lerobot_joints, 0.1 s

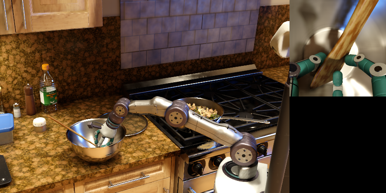R joints -5 60 39 52 90, 667 59 57, 48 4 -88, 9 -100 0, 28, tips 0 -25 123, 16 9 122, -16 9 123. Torso joints 597. Camera 57 1239 869, 30 -87 -40, -94 -33 2
{"j1.pos": -5.5, "j2.pos": 59.7, "j3.pos": 39.2, "j4.pos": 52.5, "j5.pos": 90.2, "grip.pos": 23, "thumb_x.pos": 0.0, "thumb_y.pos": -24.7, "thumb_z.pos": 123.1, "index_x.pos": 15.9, "index_y.pos": 9.2, "index_z.pos": 122.1, "middle_x.pos": -16.1, "middle_y.pos": 9.3, "middle_z.pos": 122.6, "t1.pos": 596.5}

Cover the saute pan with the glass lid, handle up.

{"j1.pos": -5.5, "j2.pos": 59.7, "j3.pos": 38.9, "j4.pos": 52.7, "j5.pos": 90.2, "grip.pos": 37, "thumb_x.pos": 0.0, "thumb_y.pos": -29.7, "thumb_z.pos": 123.2, "index_x.pos": 24.2, "index_y.pos": 13.9, "index_z.pos": 122.7, "middle_x.pos": -24.3, "middle_y.pos": 13.7, "middle_z.pos": 122.8, "t1.pos": 596.5}
